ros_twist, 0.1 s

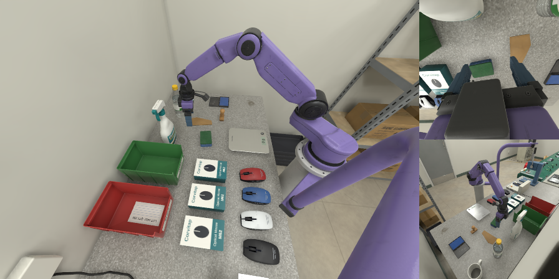R 535 231 140, 0 1 -100, 80 -60 0, 90. Camera 39 493 640, 49 -39 -78, -62 -78 0

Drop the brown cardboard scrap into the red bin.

twist: {linear: {x: 0.135, y: -0.167, z: -0.096}, angular: {x: -0.06, y: 0.01, z: 0.07}}
gripper: {position: 0.090}
